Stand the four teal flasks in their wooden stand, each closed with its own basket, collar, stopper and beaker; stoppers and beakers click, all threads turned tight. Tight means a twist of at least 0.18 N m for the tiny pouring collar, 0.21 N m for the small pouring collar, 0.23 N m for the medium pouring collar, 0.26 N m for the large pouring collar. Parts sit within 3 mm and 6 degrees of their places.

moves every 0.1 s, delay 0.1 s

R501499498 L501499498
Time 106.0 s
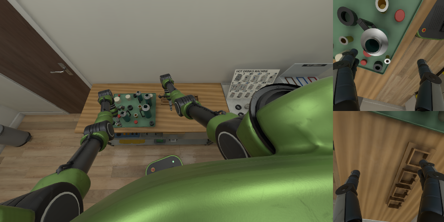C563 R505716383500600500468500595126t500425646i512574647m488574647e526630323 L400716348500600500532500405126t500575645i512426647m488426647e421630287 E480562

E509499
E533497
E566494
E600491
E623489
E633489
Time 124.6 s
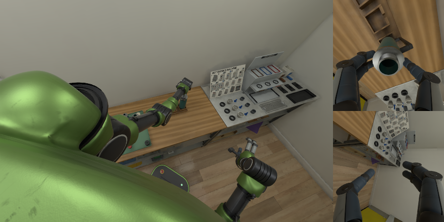C558 R608658289553545571527411536062t500460646i512539647m488539647e537655192 L542703414500600500530500595056t500538645i512465646m488466646e492632325 E531558

L499506499
L499503499
hold
hold
hold
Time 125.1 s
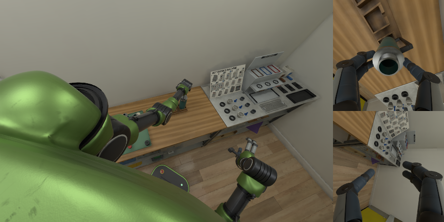C558 R608658289553545571527411536062t500460646i512539647m488539647e537655192 L542706414500600500530500595056t500538645i512465646m488466646e492631325 E531558

L500502498
L500505498
L500507499
L499506499
L499504499
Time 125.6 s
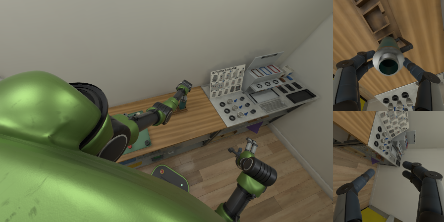C558 R608658289553545571527411536062t500460646i512539647m488539647e537655192 L542708414500600500530500595056t500538645i512465646m488466646e492630326 E531558

L499503499
hold
hold
hold
Lt500483497i500514497m500514497
L499498498t500494499i500505499m500505499
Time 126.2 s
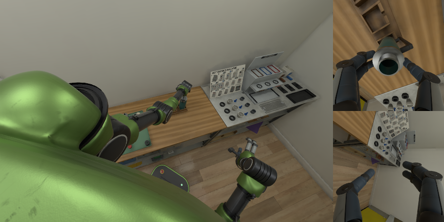C558 R608658289553545571527411536062t500460646i512539647m488539647e537655193 L542709415500600500530500595056t500538645i512465646m488465646e493630327 E531558

L499497498t500501500i500499500m500499500
L499494498t500502500i500498500m500498500
L499486499t500503500i500497500m500497500
L498477498t500504500i500496500m500496500
L489469495500496500500t500512500i500487500m500487500
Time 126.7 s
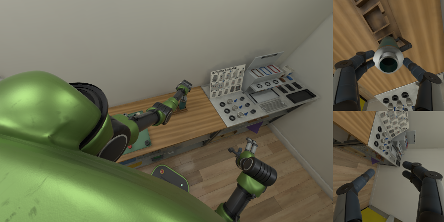C558 R608658289553545571527411536062t500460646i512539647m488539647e537655192 L542707414500600500530500595062t500541645i512462646m488463646e492631326 E531558

L477467489500490500500t500513500i500486500m500485500
L457474482500483500500t500510500
L441484475500477500500
L431493470500473500500
L428497469500471500500
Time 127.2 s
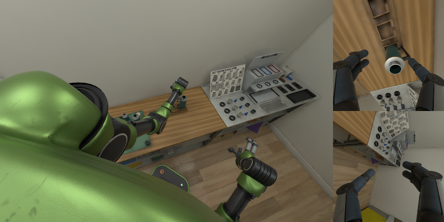C558 R608658289553545571527411536062t500460646i512539647m488539647e537655192 L523696407500600501505499600089t500554645i512448646m488448646e481644313 E531558

L428500469499470501500
L429501470499470501500
L430502470499470501500
L432502470500470501500
L433502471500469501500
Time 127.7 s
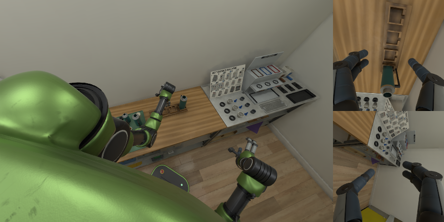C558 R608658289553545571527411536062t500460646i512539647m488539647e537655193 L496696396501600500466500594089t500554645i512448646m488448646e471652301 E531558

L435502472499469501500
L436502473499469500500
L438502473499470500500
L439502474500470501500
L440502474500470501500
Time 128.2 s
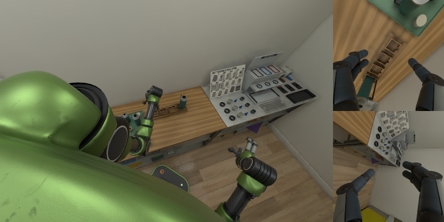C558 R608658289553545571527411536062t500460646i512539647m488539647e538655193 L465697384501600500424500565089t500554645i512448646m488448646e461656289 E531558

L441502475500470501500
L443503475499470501500
L445505476499470501500
L448507478499471501500
L456511481500475501500
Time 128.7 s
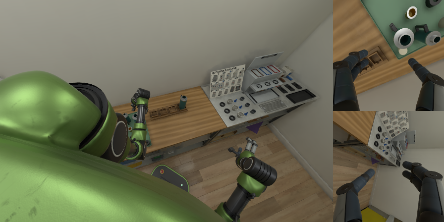C558 R608658289553545571527411536062t500460646i512539647m488539647e538655193 L443698375500600500405500530089t500554645i512448646m488448646e458657285 E531558

L466513485500480500500
L479515490500488500500
L490514495
L498509498
L500505499500500501500
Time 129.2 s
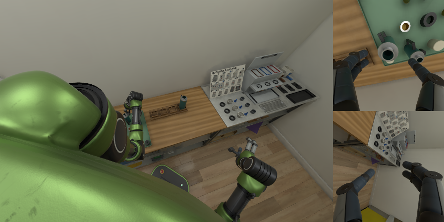C558 R608658289553545571527411536062t500460646i512539647m488539647e538655193 L431704371501600500400501507089t500554645i512448646m488448646e456657284 E531558

hold
hold
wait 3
L501503499t500495500i500505500m500506500
L501507500
L501514500t500495500i500505500
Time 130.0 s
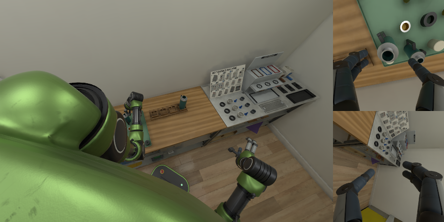C558 R608658289553545571527411536062t500460646i512539647m488539647e538655193 L431705371500600500400500508088t500553645i512448646m488448646e456657283 E531558

L500520499t500495500i500505500m500506500
L500523499t500495500i500505500m500506500
L500522498t500495500i500505500
L500517499t500495500i500505500m500505500
L500511499t500495500i500505500m500505500
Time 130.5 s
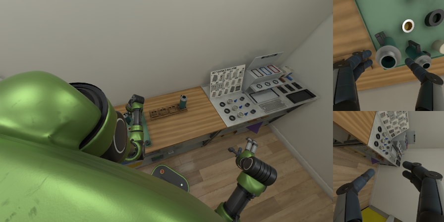C558 R608658289553545571527411536062t500460646i512539647m488539647e538655193 L432714371500600500400500507071t500545645i512456646m488458646e456657283 E531558

Lt500495500i500505500m500505500
Lt500495500i500505500m500505500
Lt500495500i500505500m500505500
Lt500495500i500505500m500505500
Lt500495500i500505500m500505500
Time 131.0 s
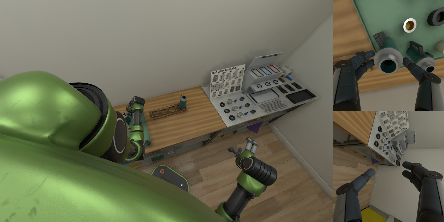C558 R608658289553545571527411536062t500460646i512539647m488539647e538655193 L432717371500600500400500508058t500538645i512462646m488464646e456657283 E531558

Lt500501500i500505500m500505500
Lt500496500i500503500m500502500
Lt500488498i500508499m500508499
L499500498t500480496i500512498m500512498
L499499499t500479495i500515497m500515497
L500492499t500479495i500517497m500517497
L501483499
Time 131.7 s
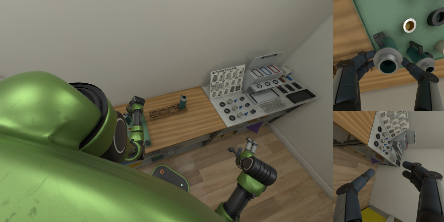C558 R608658289553545571527411536062t500460646i512539647m488539647e538655193 L432717371500600500400500508051t500534645i512466647m488466646e456657283 E531558

L507469502500502500500
L515460506500505500500
L533456514501510500500
L548461520504512500500
L554472521512506501500
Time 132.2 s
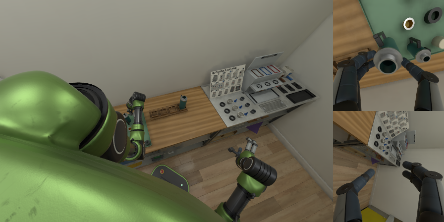C558 R608658289554545571527411536062t500460646i512539647m488539647e538655193 L437705373500600500401500513051t500534645i512466647m488467647e457657284 E531558

L550483518520495500500
L540492513525482496500
L532496509526474492500
L528497508524469487500
L527499509522467484500
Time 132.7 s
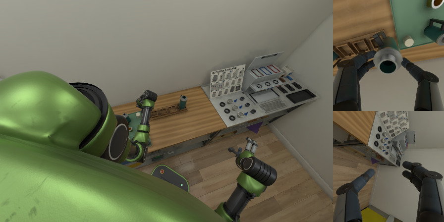C558 R608658289553545571527411536062t500460646i512539647m488539647e537655193 L458697382500595531400501497051t500534645i512466647m488467647e459658280 E531558

L528499511518466480500
L529500512514466478500
L530499512510466475500
L530498512506467474500
L530498512502467473500
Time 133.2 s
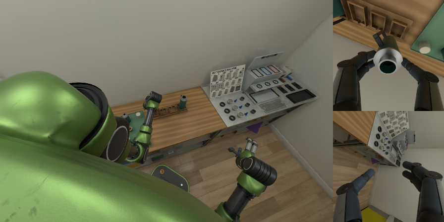C558 R608658289553545571527411536062t500460646i512539647m488539647e538655193 L471697387506584554419536453051t500534645i512466647m488467647e461657283 E531558

L531498513499467473500
L531498513497467472500
L531498513496467472500
L530498513495467472500
L530499513494467473500
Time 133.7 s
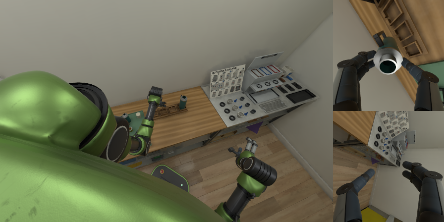C558 R608658289553545571527411536062t500460646i512539647m488539647e538655193 L484697393511582556465556425051t500534645i512466647m488467647e463655292 E531558

L530498513493467473500
L530498513492467474500
L530499513490467475500
L530499513488467477500
L529499513483467481500
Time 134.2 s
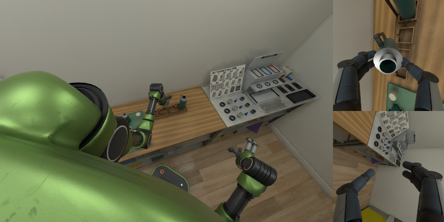C558 R608658289553545571527411536062t500460646i512539647m488539647e537655193 L497697398515583553528548417051t500534645i512466647m488467647e464653300 E531558

L527499513478468486500
L525499512474470492500
L523500511471471497500
L523501511471470500500
L522502511473470502500
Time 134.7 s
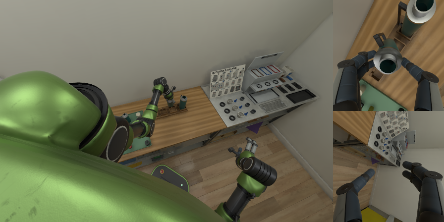C558 R608658289553545571527411536062t500460646i512539647m488539647e537655193 L510698404509596525575510434051t500534645i512466647m488467647e471642320 E531558

L520504509480471503500
L515506506486475503500
L509509503492483502500
L504511500496491501500
L501508499
